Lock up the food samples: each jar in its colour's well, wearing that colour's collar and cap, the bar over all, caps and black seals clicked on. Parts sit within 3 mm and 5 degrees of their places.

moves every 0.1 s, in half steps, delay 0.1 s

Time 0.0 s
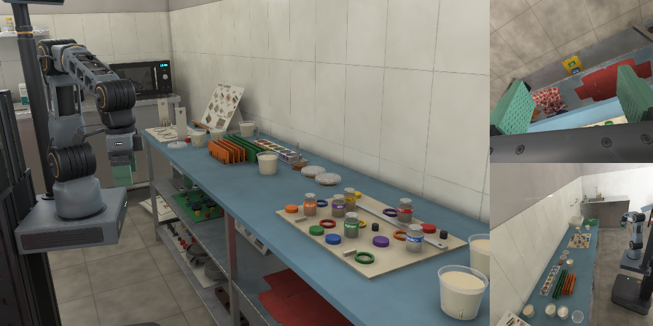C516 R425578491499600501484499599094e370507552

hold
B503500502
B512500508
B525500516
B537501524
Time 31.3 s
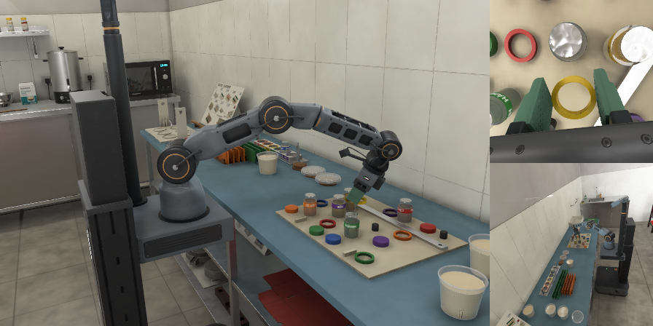C516 R580622563459589521546500589049e519553551

R516478570
R512490556502502501500
R510498538
R506502524
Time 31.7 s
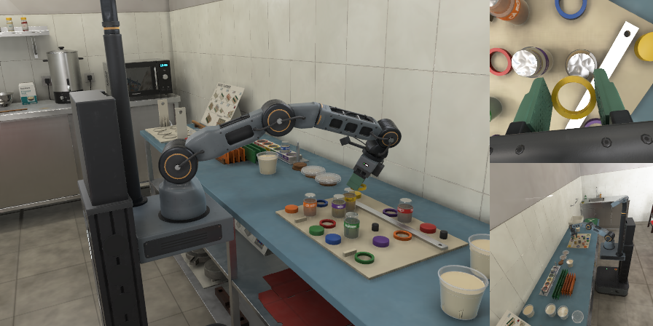C516 R583619575458588522547500588049e521558557

R502504510
hold
hold
hold
R488500505
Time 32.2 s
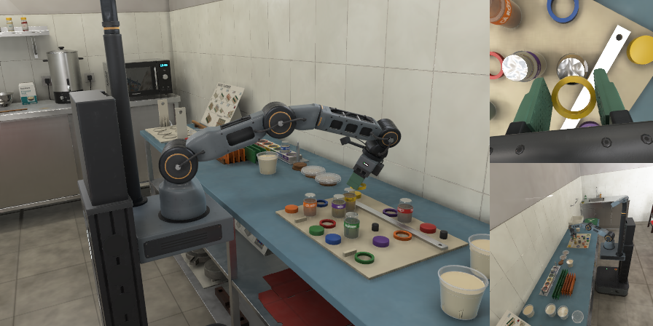C516 R583619576458588522547500588049e521559557

R475504513
R470508516
R473514516
R484522510
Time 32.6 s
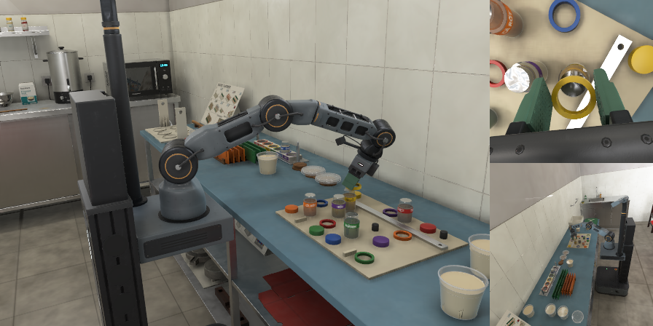C516 R578621579458588522547500588049e518551559

R495528503
R501528498
R501524498
hold
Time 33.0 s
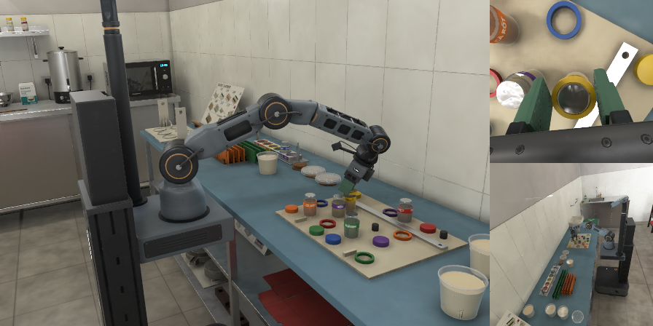C516 R577626580458588522547500588049e518553559

R500504500
hold
hold
R500500500
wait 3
R500500500500500500510
R500500500500500500506
hold
hold
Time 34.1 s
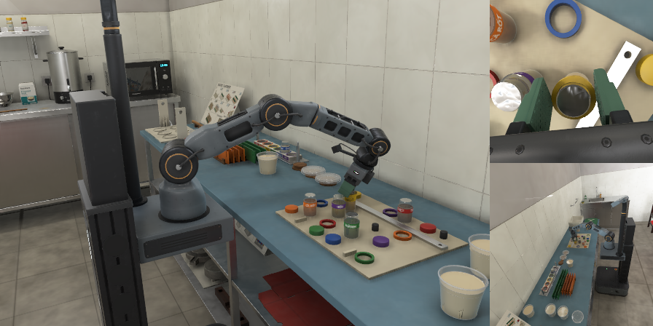C516 R577627580458588522547500588049e519553559

hold
hold
R500496500
R500486500
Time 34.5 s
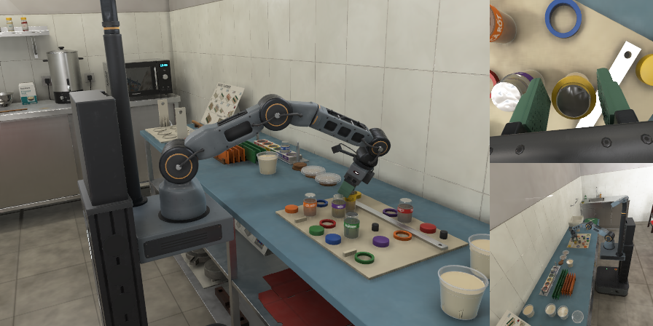C516 R577627580458588522547500588055e518553559

R498474496
R498466487500502500500
R496466468500502500511
R494472439500504500500
